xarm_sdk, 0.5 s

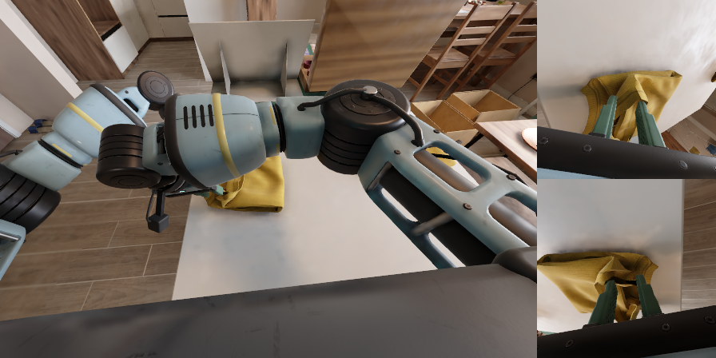R 451 109 864, 28 -27 -92, 9 96 -25, 28. L 579 94 861, -23 -56 -79, -8 -80 59, 28. Base. Head -6 54. Camera 205 -7 1242, 58 -6 -81, -10 -100 0
right.set_servo_cartesian([451.3, 109.5, 864.3, -164.6, 17.1, 179.4])
right.set_gripper_position(220)
left.set_servo_cartesian([578.9, 94.4, 861.2, 143.4, 8.1, -11.7])
left.set_gripper_position(215)
base.move(0.0, 0.0, 0.0)
head.move(-5.7, 54.3)

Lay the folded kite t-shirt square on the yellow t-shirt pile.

right.set_servo_cartesian([453.8, 135.5, 891.6, -174.9, 17.7, 176.2])
right.set_gripper_position(266)
left.set_servo_cartesian([581.4, 120.9, 889.7, 154.8, 8.3, -9.3])
left.set_gripper_position(262)
base.move(0.0, 0.1, 0.0)
